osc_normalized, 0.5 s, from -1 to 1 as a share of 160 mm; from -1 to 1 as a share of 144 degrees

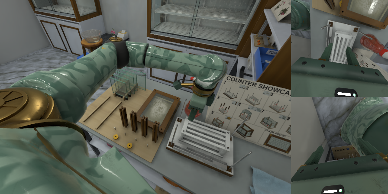R -9 -254 641, 1 0 -100, -32 95 -1, 110. L 460 148 1094, 1 0 -100, 95 30 1, 44. Base. Camera 87 56 1518, 51 49 -71, 69 -72 0

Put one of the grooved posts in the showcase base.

[0.000, 0.000, 0.000, 0.000, 0.000, 0.000, -1.00, -0.492, 0.502, -0.057, -0.001, 0.001, -0.012, 0.21, 0.000, 0.000, 0.000]
